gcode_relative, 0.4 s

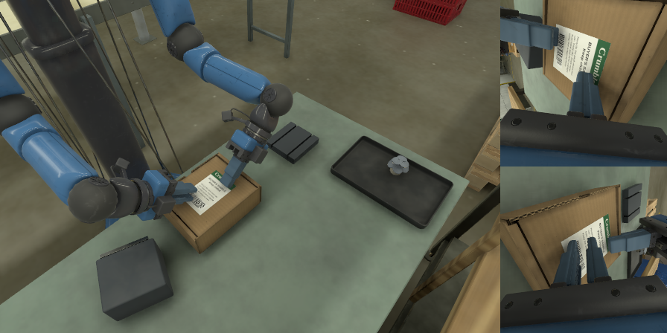R 461 -35 911, 2 75 -66, 2 66 75, 14. L 501 54 905, -2 -75 -67, 2 66 -75, 0. Base. Camera 845 -214 1476, -45 45 -77, 73 69 -2

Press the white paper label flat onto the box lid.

T1 G91 G1 X36.6 Y5.6 Z4.4 A0.0 B0.0 C0.0 S14.3
T2 G91 G1 X-36.4 Y-5.6 Z3.3 A0.0 B0.0 C0.0 S0.2
